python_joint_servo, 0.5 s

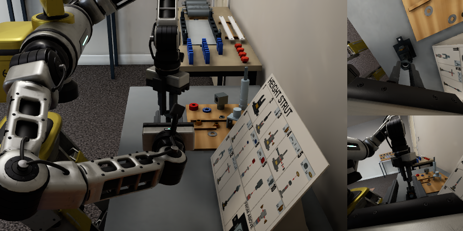R joints 12 77 -34 119 -13 54 -106, 321 -151 205, 1 100 0, 100 -1 0, 37. L joints 120 8 -116 113 -68 61 144, 321 -9 144, 0 0 -100, 79 -61 0, 23. Torso joints 334. Base. Camera 308 -1038 669, 3 89 -46, 100 -3 0
right.servo_j([0.202, 1.348, -0.596, 2.073, -0.219, 0.941, -1.852])
right.gripper.move(0.037)
left.servo_j([2.087, 0.144, -2.031, 1.975, -1.192, 1.057, 2.521])
left.gripper.move(0.023)
torso.move(0.334)
base.move(0.000, 0.000, 0.000)

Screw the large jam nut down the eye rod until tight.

right.servo_j([0.203, 1.347, -0.596, 2.072, -0.220, 0.941, -1.851])
left.servo_j([2.076, 0.138, -2.043, 1.975, -1.207, 1.044, 2.528])
left.gripper.move(0.000)
